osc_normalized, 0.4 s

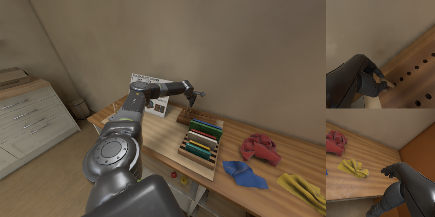R 503 -189 312, 0 0 -100, 100 0 0, 96, tips 15 -12 123, 21 106 124, 4 106 125, -13 107 122, -28 104 102. L 583 570 128, 5 3 -100, -91 -41 -6, 0, tips 16 -36 124, 16 -57 126, 6 -45 62, -10 -43 56, -22 -42 51. Base. Head 60 36. Camera 46 77 611, 40 70 -59, 86 -51 -2

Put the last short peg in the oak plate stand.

[0.000, 0.000, 0.000, 0.000, 0.000, 0.000, -1.00, 0.000, 0.000, 0.000, 0.000, 0.000, 0.000, 0.000, 0.000, 0.000, 0.000, 0.000, 0.000, 0.000, 0.000, 0.000, 0.010, -0.006, -0.011, 0.018, -0.075, 0.014, 1.00, 0.000, 0.000, 0.000, 0.000, 0.000, 0.000, 0.000, 0.000, 0.000, 0.000, 0.000, 0.000, 0.000, 0.000, 0.000, 0.000, 0.000, 0.000, 0.000, 0.000]
